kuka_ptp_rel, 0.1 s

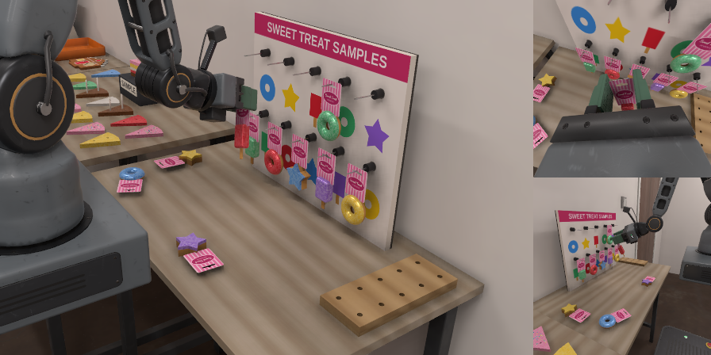R joints -24 24 142 13 -54 -21, 484 155 241, 91 21 -37, 32 -91 28, 33. Torso joints 542. Camera -63 -700 571, 52 73 -43, 82 -57 3

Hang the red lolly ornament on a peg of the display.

PTP_REL {A1 0.47, A2 1.09, A3 -1.13, A4 1.29, A5 -2.95, A6 1.62}
GRIP(28.9)
